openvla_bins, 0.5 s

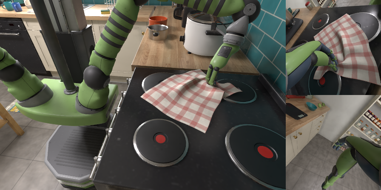R -499 127 144, 1 77 64, -15 64 -76, 118, tips 15 -28 141, 23 110 144, 6 110 144. L 291 -63 632, 17 61 77, 62 -68 40, 1, tips 12 -34 146, 23 -48 143, 7 -52 144. Camera 1303, -1 -77 -64

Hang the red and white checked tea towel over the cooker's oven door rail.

128 128 128 128 128 128 255 128 128 128 128 128 128 128 128 128 144 162 87 129 180 170 0 128 128 128 128 128 128 128 128 128
